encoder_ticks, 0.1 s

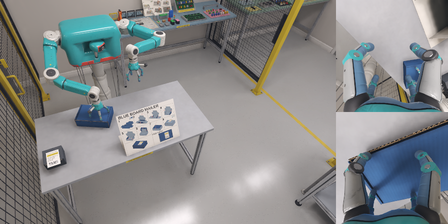R joints 66 27 -78 71 74 -75 -118, 503 -120 939, 2 0 -100, -100 6 -2, 126, tips 0 -63 124, 68 0 123, 0 78 120, -66 0 123. L joints 73 55 -61 112 -97 93 80, 445 201 1151, 13 0 -99, 98 18 12, 99, tips 0 56 123, 56 0 123, 0 -56 123, -57 0 123. Torso joints 611. Base. Camera 1692 -203 2185, -59 34 -74, 44 89 5
2805,2357,1165,2861,2886,1198,700,126,0,-63,124,68,0,123,0,78,120,-66,0,123,2880,2678,1357,3320,947,3108,2962,99,0,56,123,56,0,123,0,-56,123,-57,0,123,611,0,0,2048

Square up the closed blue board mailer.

2811,2396,1171,2964,2867,1172,811,73,0,-36,125,22,0,122,0,32,127,-20,0,121,2880,2679,1358,3321,947,3108,2962,99,0,57,123,56,0,123,0,-57,123,-57,0,123,612,0,0,2048
